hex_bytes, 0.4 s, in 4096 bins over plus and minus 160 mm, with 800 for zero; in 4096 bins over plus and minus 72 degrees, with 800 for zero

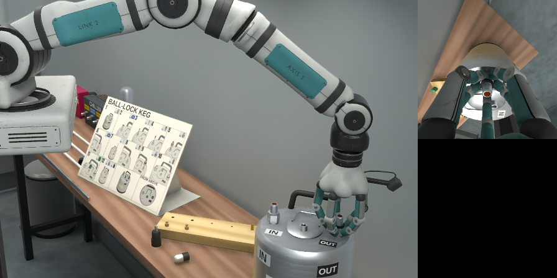R 287 604 1054, 0 100 0, -96 0 -28, 19, tips 0 -17 146, 16 -5 145, 10 14 146, -11 14 145, -17 -5 145. Base. Camera 859, 1 36 93, 100 -2 0

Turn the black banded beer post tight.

8008008007FF7FF8E2DC98006EE8A296977A9018FF95491971C9348F268D7B0901800800800
